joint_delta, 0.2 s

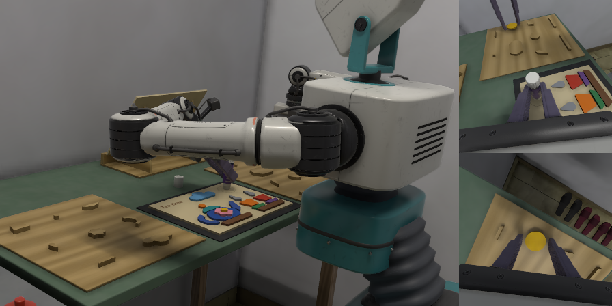R joints 92 68 -88 87 -90 93 89, 477 -442 28, 0 -1 -100, -94 -34 0, 60. L joints 83 27 -88 93 -65 51 -44, 449 -85 48, -10 -72 -68, -99 14 0, 23. Torso joints 220. Camera -374 1050 469, 57 -78 -25, -79 -60 9

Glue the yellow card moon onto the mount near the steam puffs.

R500500500500500500500483 L500499499499500501500477
